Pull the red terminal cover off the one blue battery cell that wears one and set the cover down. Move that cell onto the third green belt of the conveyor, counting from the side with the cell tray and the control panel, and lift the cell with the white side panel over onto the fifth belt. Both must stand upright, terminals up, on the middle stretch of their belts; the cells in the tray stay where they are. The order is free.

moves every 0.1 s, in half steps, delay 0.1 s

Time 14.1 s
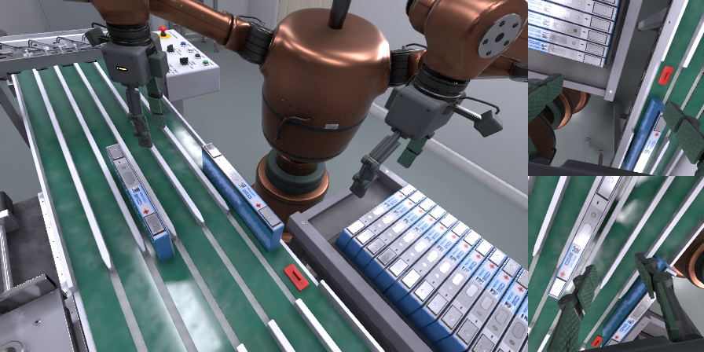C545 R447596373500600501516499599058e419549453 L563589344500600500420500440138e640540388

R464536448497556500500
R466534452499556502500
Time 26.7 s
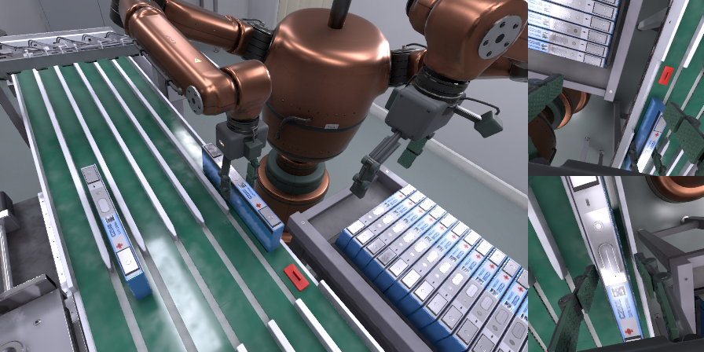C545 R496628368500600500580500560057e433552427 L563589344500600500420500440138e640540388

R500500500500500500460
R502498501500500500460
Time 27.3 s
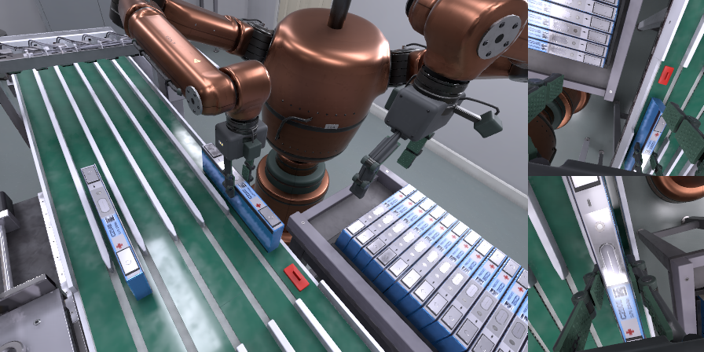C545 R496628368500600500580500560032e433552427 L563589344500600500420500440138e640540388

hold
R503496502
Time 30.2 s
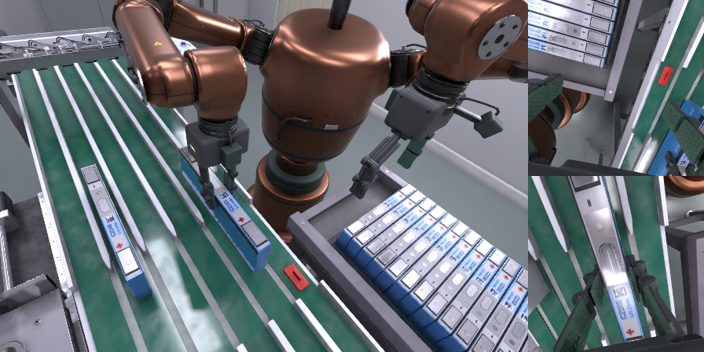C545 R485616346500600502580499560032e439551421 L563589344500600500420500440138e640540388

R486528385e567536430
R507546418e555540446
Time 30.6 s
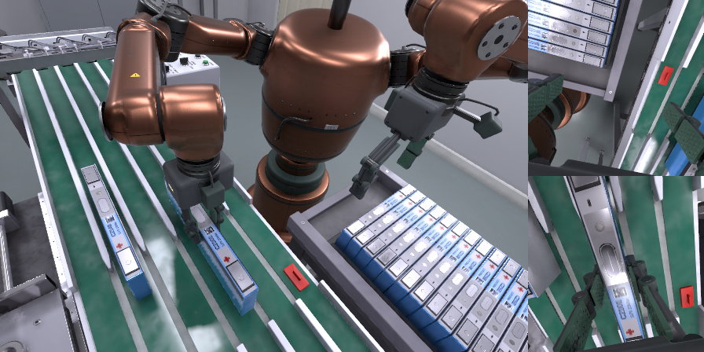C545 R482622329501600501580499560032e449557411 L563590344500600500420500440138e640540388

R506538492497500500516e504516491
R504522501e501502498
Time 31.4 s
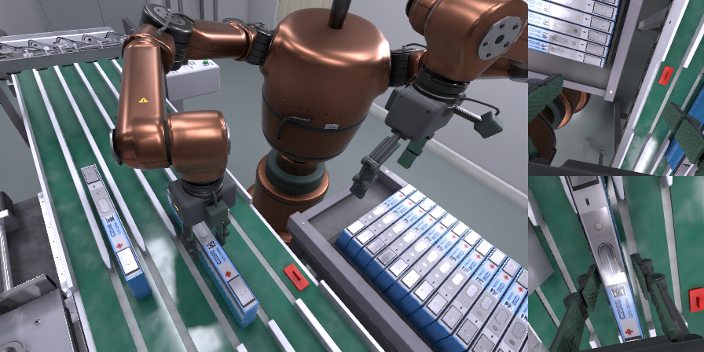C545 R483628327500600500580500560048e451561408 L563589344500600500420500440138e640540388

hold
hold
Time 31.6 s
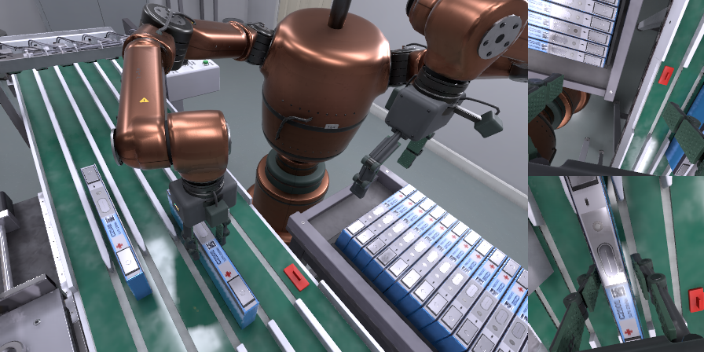C545 R483629327500600500580500560048e451561408 L563590344500600500420500440138e640540388

hold
hold
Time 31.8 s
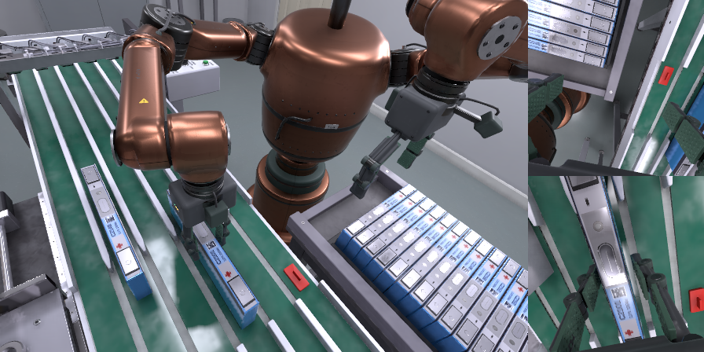C545 R483629327500600500580500560048e451561408 L563590344500600500420500440138e640540388

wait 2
R498498499
hold
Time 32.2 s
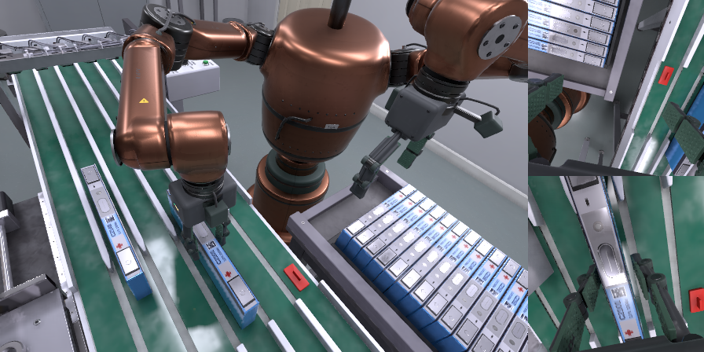C545 R483629327500600500580500560048e451561408 L563589344500600500420500440138e640540388

hold
hold
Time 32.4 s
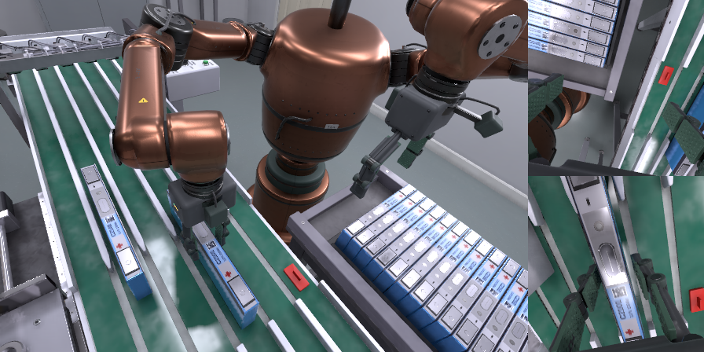C545 R483629327500600500580500560048e451561408 L563589344500600500420500440138e640540388

hold
R500486503
R500470503500500500518
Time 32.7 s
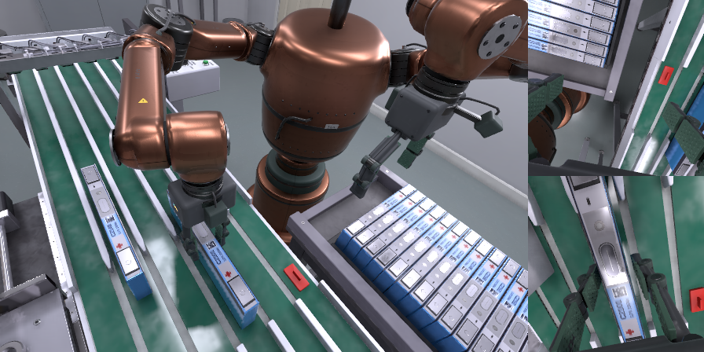C545 R483629327500600500580500560048e451561408 L563589344500600500420500440138e640540388

R500442503
R500416503500500500537
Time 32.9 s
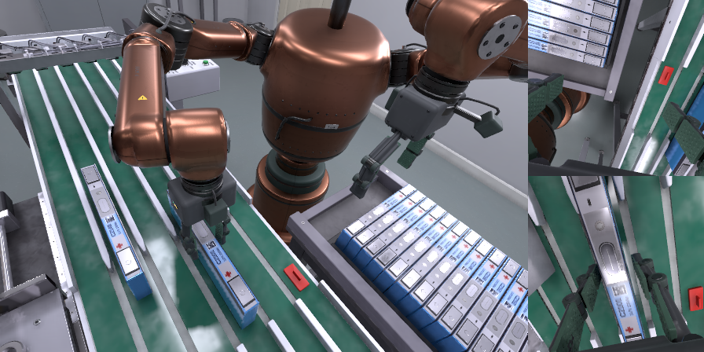C545 R483626327500600500580500560056e451560408 L563589344500600500420500440138e640540388

R501392506
R502374511500500500540
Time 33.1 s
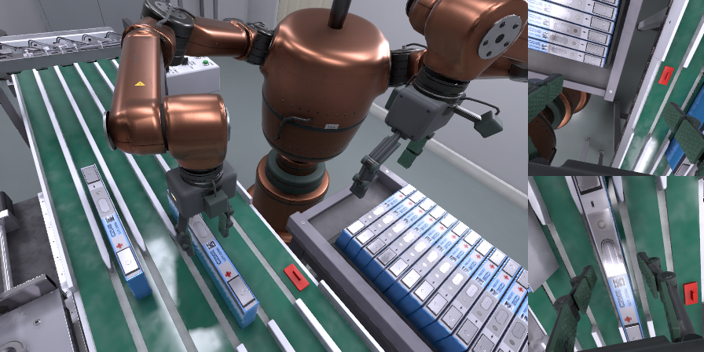C545 R483621327500600500580500560069e451559409 L563589344500600500420500440138e640540388

R504366525500500500535
R505368544500500500540
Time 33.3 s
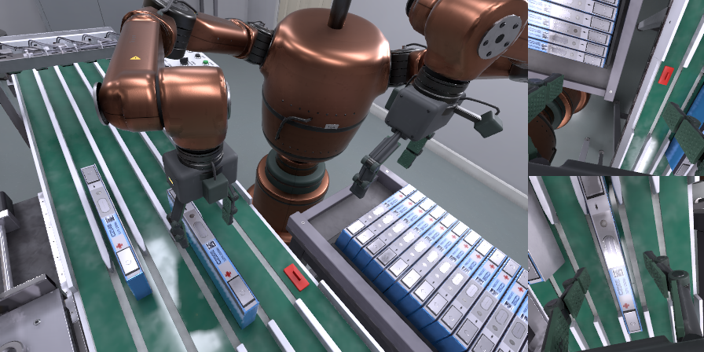C545 R483611328500600500580500560087e452555409 L563589344500600500420500440138e640540388

R506384562502500501539
R507404570502500501538
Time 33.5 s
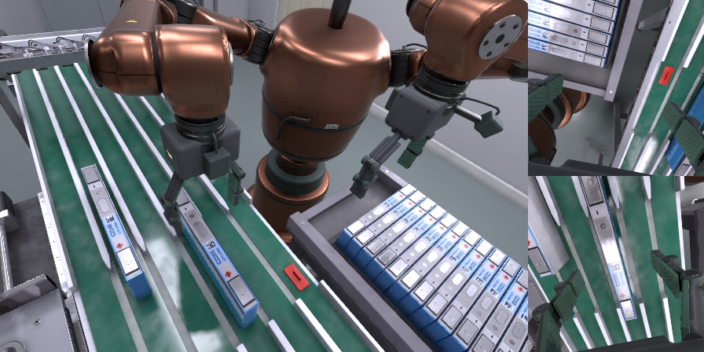C545 R483602331501600499580500560105e453551411 L563589344500600500420500440138e640540388

R506428565
R506448552e482466534
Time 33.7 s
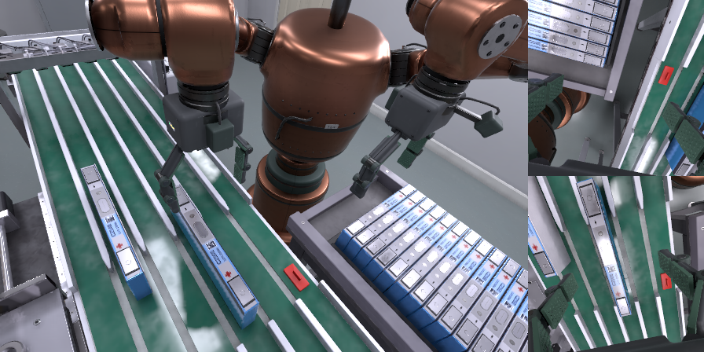C545 R484594336500600500580500560122e451547414 L563589344500600500420500440138e640540388

R503468532
R501484518
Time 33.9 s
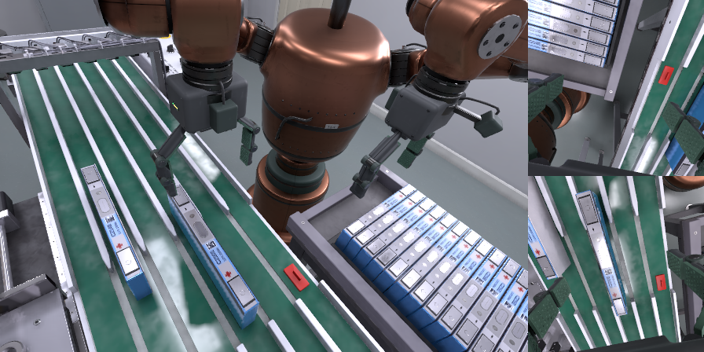C545 R484590340500600500580500560138e449544417 L563589344500600500420500440138e640540388

R501494508
hold
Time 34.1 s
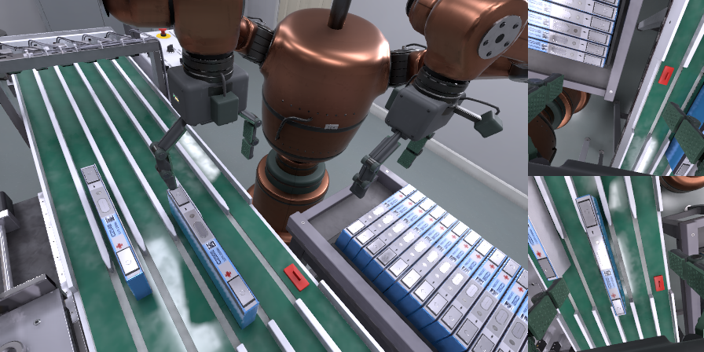C545 R484589341500600500580500560138e449542418 L563589344500600500420500440138e640540388

hold
hold
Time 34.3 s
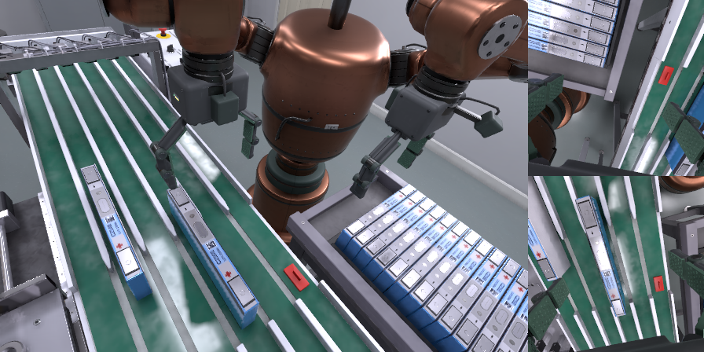C545 R484589342500600500580500560138e449542419 L563589344500600500420500440138e640540388

hold
hold
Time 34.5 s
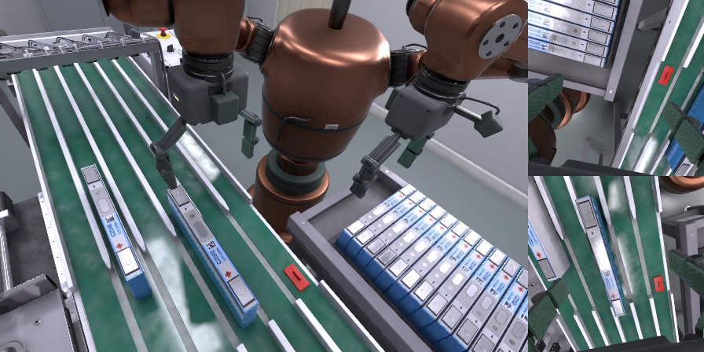C545 R484589342500600500580500560138e449542419 L563589344500600500420500440138e640540388

hold
hold
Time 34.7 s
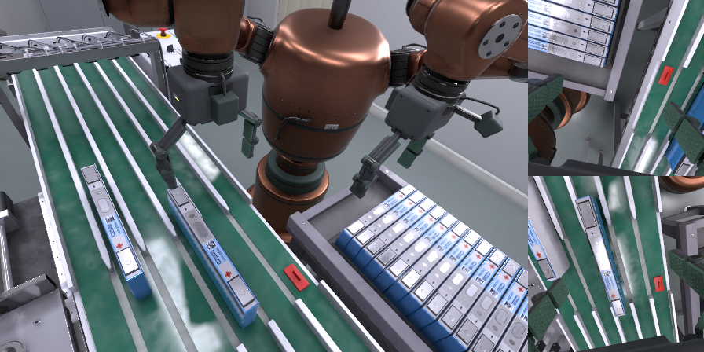C545 R484589342500600500580500560138e449542418 L563589344500600500420500440138e640540388

hold
hold
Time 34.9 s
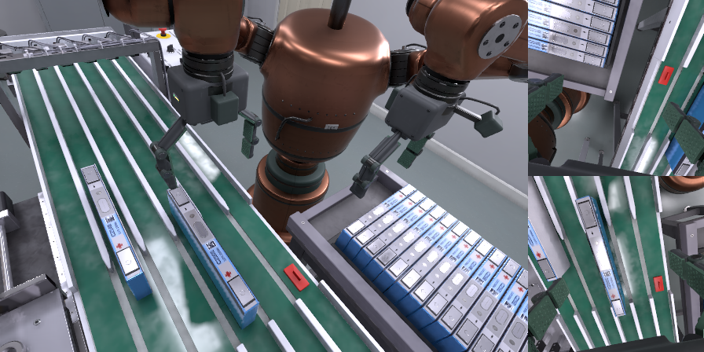C545 R484589342500600500580500560138e449542418 L563589344500600500420500440138e640540388

done
